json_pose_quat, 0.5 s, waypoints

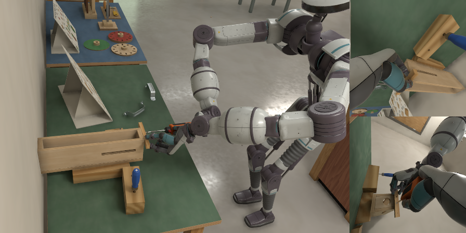R 776 160 968, 100 3 -7, 1 87 49, 36, tips 21 30 153, 30 85 155, 6 87 154. L 910 221 972, 88 -47 -9, 11 1 99, 5, tips 22 -40 153, 24 -76 155, 9 -56 79. Base. Camera 1193 1219 1888, -29 -75 -60, -96 26 13
{"right": {"position": [0.776, 0.160, 0.968], "rotation": [0.658, 0.174, 0.710, 0.182], "gripper": 0.036, "thumb": [0.021, 0.030, 0.153], "index": [0.030, 0.085, 0.155], "middle": [0.006, 0.087, 0.154]}, "left": {"position": [0.910, 0.221, 0.972], "rotation": [0.588, 0.621, 0.399, 0.331], "gripper": 0.005, "thumb": [0.022, -0.040, 0.153], "index": [0.024, -0.076, 0.155], "middle": [0.009, -0.056, 0.079]}, "base": [0.000, 0.000, 0.000]}

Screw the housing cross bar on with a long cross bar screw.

{"right": {"position": [0.781, 0.159, 0.968], "rotation": [0.658, 0.178, 0.709, 0.181], "gripper": 0.021, "thumb": [0.026, 0.067, 0.140], "index": [0.030, 0.059, 0.146], "middle": [0.007, 0.074, 0.150]}, "left": {"position": [0.913, 0.221, 0.971], "rotation": [0.588, 0.620, 0.400, 0.331], "gripper": 0.000, "thumb": [0.027, -0.061, 0.146], "index": [0.027, -0.056, 0.148]}}
